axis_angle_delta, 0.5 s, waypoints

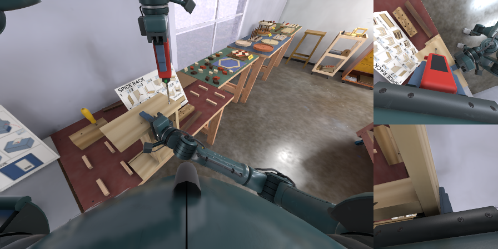R 445 163 1064, 65 76 0, -1 0 100, 16. L 512 74 1236, 1 0 -100, -100 -7 -1, 42. Base. Head 0 49. Camera 106 0 1405, 66 0 -75, 0 -100 0

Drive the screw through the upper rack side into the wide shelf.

right position: -0.1 0.0 0.0; rotation: 0.96 -0.29 0.00 0.8; gripper: 0.0
left position: 0.0 0.0 -1.3; rotation: 0.34 0.83 -0.44 0.9; gripper: 3.2
head: 0.0 -0.1
